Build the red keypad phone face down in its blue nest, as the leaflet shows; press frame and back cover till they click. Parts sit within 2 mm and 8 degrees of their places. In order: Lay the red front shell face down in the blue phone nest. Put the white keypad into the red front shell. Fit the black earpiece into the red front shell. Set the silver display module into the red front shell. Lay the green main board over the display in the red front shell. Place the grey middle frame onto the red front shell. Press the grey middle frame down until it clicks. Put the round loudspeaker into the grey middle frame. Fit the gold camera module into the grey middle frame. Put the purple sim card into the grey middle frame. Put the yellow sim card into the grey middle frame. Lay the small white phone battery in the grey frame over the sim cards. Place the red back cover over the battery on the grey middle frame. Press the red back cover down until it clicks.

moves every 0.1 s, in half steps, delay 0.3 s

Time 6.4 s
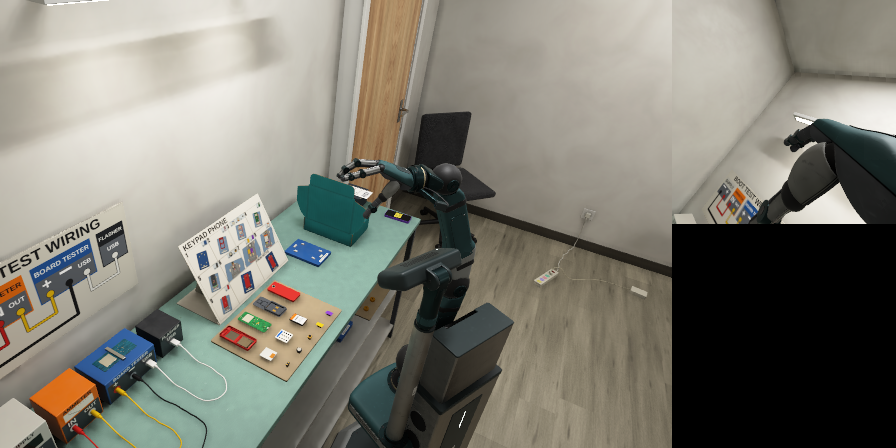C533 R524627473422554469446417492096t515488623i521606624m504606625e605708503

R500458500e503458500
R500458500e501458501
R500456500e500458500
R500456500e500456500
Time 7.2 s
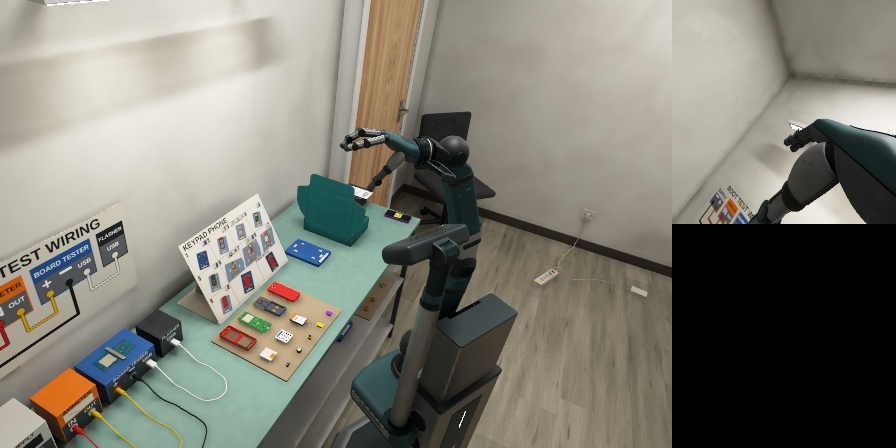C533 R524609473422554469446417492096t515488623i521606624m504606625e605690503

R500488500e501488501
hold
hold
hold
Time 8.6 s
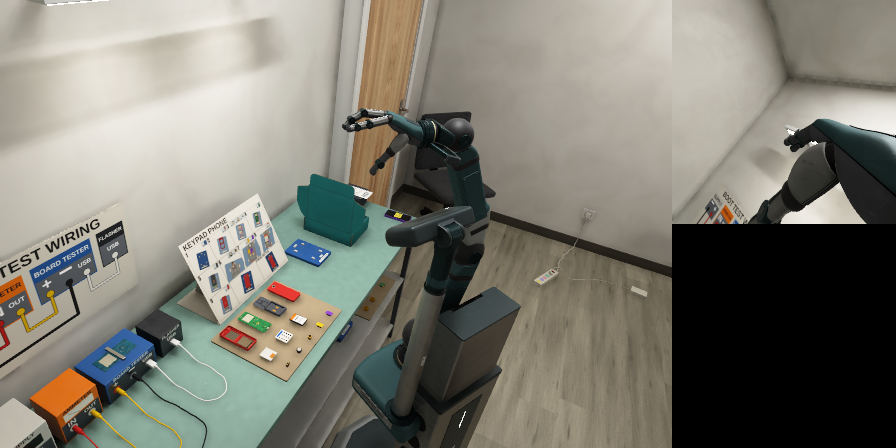C533 R524599473422554469446417492096t515488623i521606624m504606625e608679504

R500448500e483454494
R500454500e493456499
R500458500e501458501
R500458500e504458501
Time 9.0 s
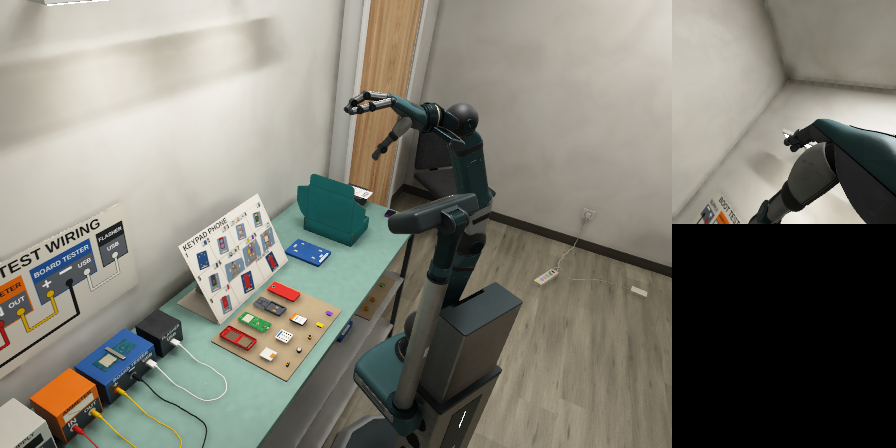C533 R524589473422554469446417492096t515488623i521606624m504606625e606670503

R500458500e503456500
R500456500e500458500
R500454500e496456499
R500456500e501456501
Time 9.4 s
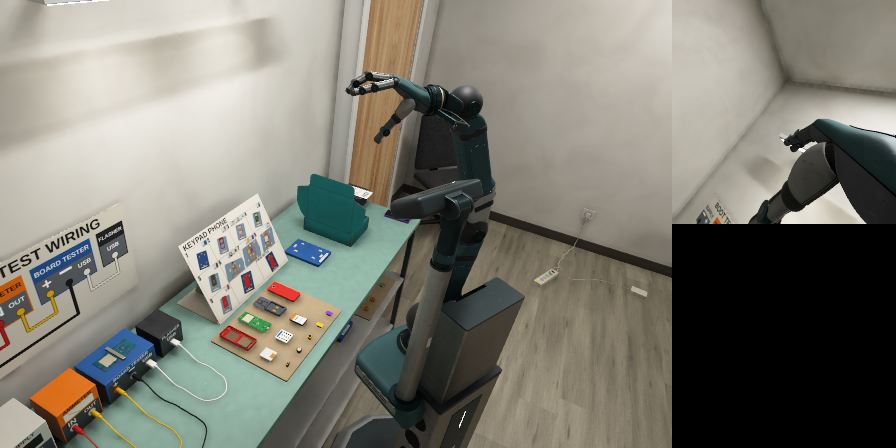C533 R524580473422554469446417492096t515488623i521606624m504606625e605660503

R500456500e503456500
R501454501e500456500
R500456500e500456500
R500456500e497456500
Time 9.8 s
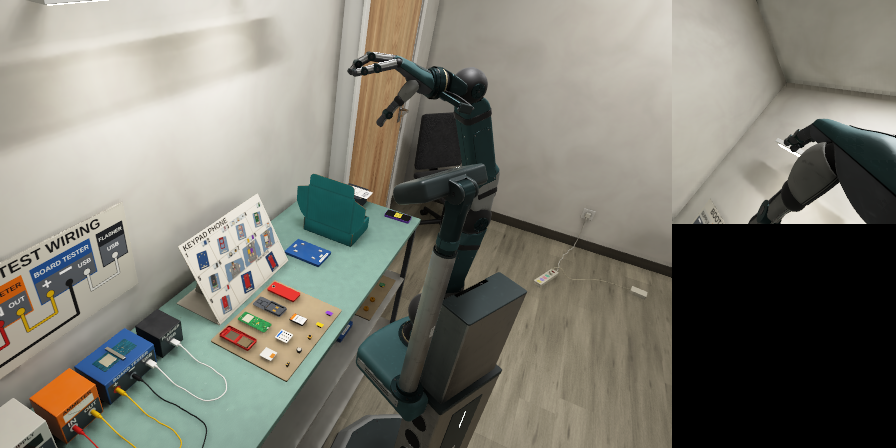C533 R524570473422554469446417492096t515488623i521606624m504606625e605651503

R500456500e499458499
R500458500e501458501
R500460500e504458501
R501460501e504458501
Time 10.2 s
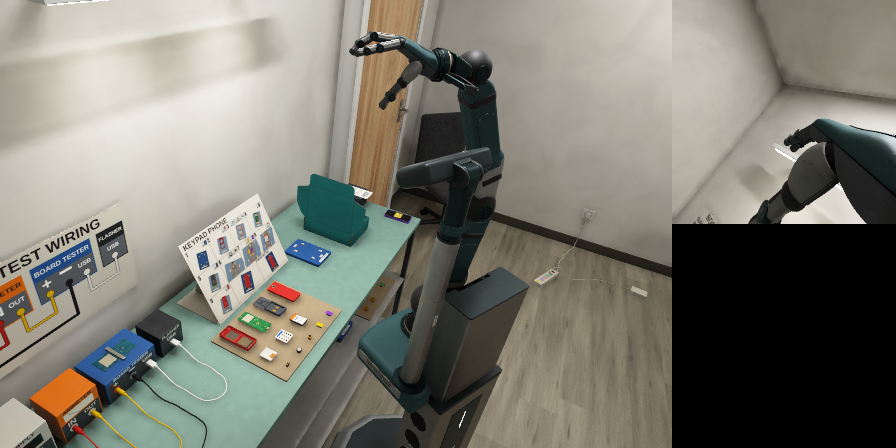C533 R524561473422554469446417492096t515488623i521606624m504606625e605642503

R500456500e497458500
R500456500e499458499
R500458500e504458501
R500458500e504458501
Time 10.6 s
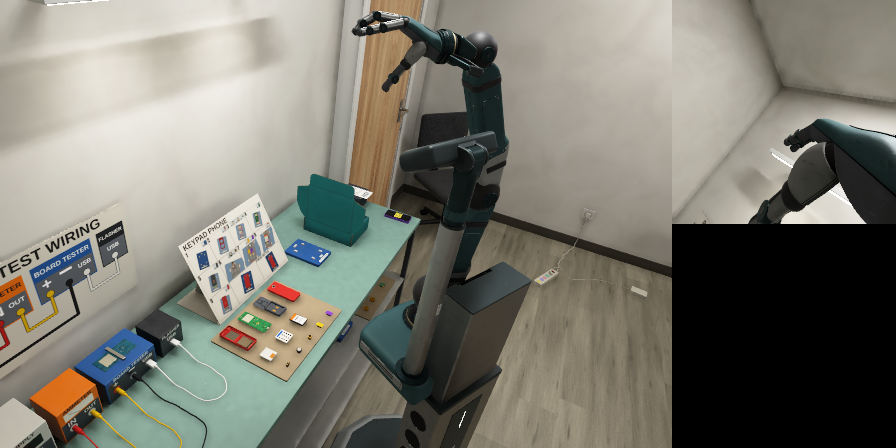C533 R524552473422554469446417492096t515488623i521606624m504606625e605633503

R501456501e499456499
R500458500e500458500
R500458500e501458501
R500456500e497456500
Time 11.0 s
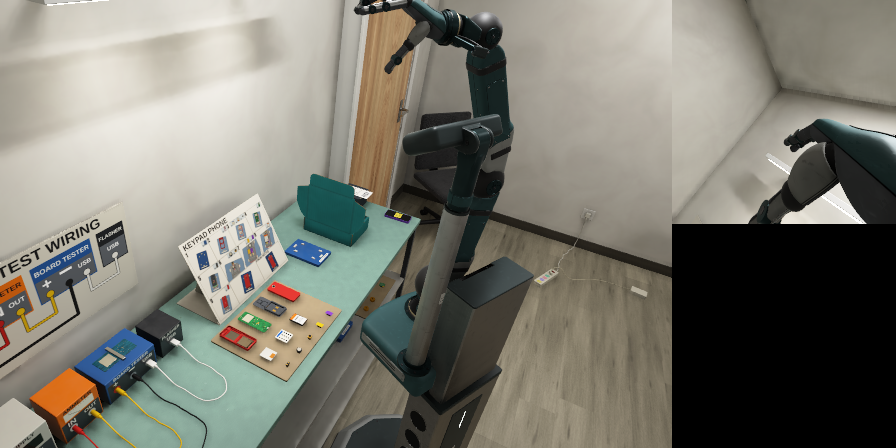C533 R524543473422554469446417492096t515488623i521606624m504606625e605624503

R500456500e499456499
R500456500e500458500
R500456500e501456501
R500456500e501456501
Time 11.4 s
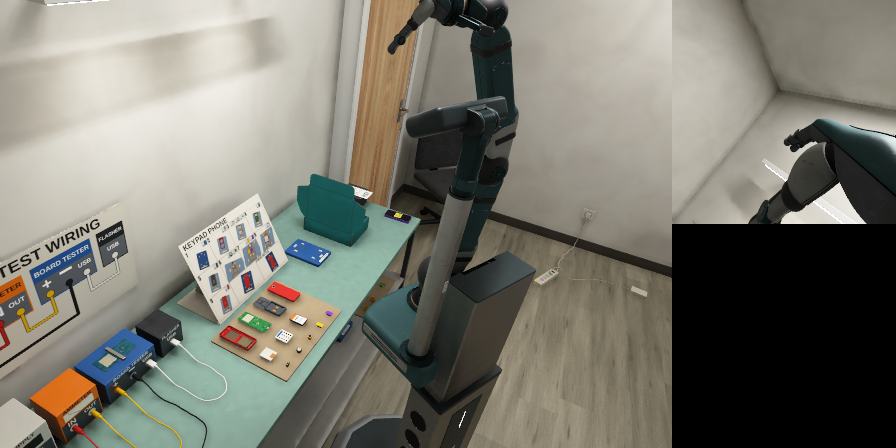C533 R524534473422554469446417492096t515488623i521606624m504606625e605615503

R500456500e500456500
R500456500e501456501
R500460500e507458501
R501464501e516460504
